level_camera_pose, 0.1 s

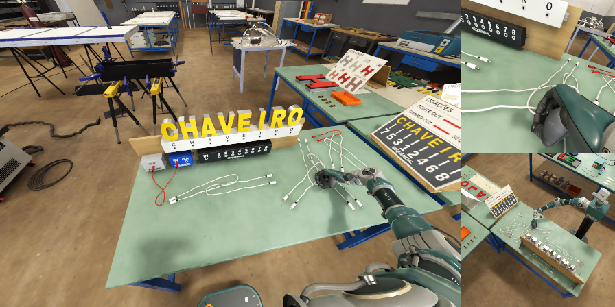R 440 672 431, -38 92 -8, -21 -1 98, 0, tips 18 39 107, 19 52 108, 6 43 68, -10 40 60, -21 40 55. Base. Head -11 46. Camera 668, 0 72 70, 100 0 0
R610668358462592492479499598000t500500500i500500500m500500500r500500500l500500500 B500500500 E500500

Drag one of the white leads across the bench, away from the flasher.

R610668356462592492479500598000t501509495i502491495m500500498r500501497l500500498
